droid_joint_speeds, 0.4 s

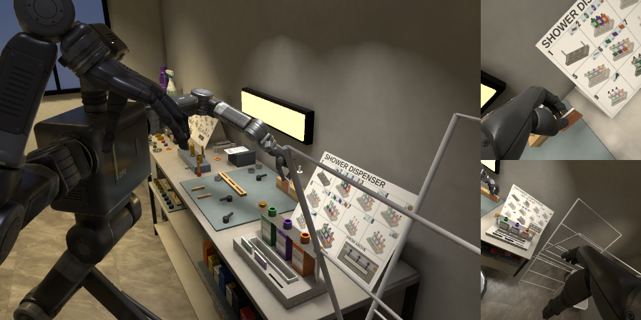R joints 107 67 -38 103 -75 116 -162, 321 -342 549, 0 0 -100, 89 45 0, 96, tips 15 -12 123, 21 106 124, 4 106 125, -13 107 122, -28 104 102. L joints 86 76 -98 110 46 -60 72, 479 418 155, 3 1 -100, -92 -40 -4, 0, tips 15 -39 125, 24 -56 126, 6 -53 125, -10 -43 56, -22 -42 51. Torso joints 306. Base. Camera 596 -845 736, -21 90 -37, 98 22 -2

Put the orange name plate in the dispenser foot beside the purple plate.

[0.00, 0.00, 0.00, 0.00, 0.00, 0.00, 0.00, 0.00, 0.000, 0.000, 0.000, 0.000, 0.000, 0.000, 0.000, 0.000, 0.000, 0.000, 0.000, 0.000, 0.000, 0.000, 0.000, 0.19, -0.46, 0.08, 0.26, 0.05, -0.71, 0.52, 0.99, 0.000, 0.000, 0.000, 0.000, 0.000, 0.000, 0.000, 0.000, 0.000, 0.000, 0.000, 0.000, 0.000, 0.000, 0.000, 0.001, 0.000, 0.000, 0.000]
